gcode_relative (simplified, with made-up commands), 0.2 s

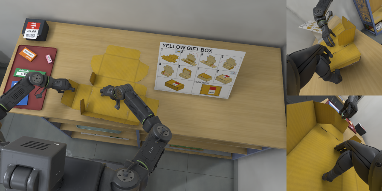R 512 -3 13, 1 2 -100, 25 97 2, 81, tips 13 -8 102, 18 89 104, 3 93 105, -11 90 102, -24 88 86. L 489 218 57, 3 -14 -99, -21 97 -15, 26, tips 14 -13 90, 13 -67 91, 5 -36 62, -8 -34 56, -18 -33 50. Base. Camera 76 -266 1303, 35 6 -93, 18 -98 0

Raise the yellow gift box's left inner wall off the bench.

T1 G91 G1 X0.0 Y0.0 Z0.0 A0.0 B0.0 C0.0 S71.8
T1 M100 (middle) 0.1 -1.0 0.1
T2 G91 G1 X0.1 Y8.9 Z-11.9 A0.0 B0.0 C0.0 S26.1
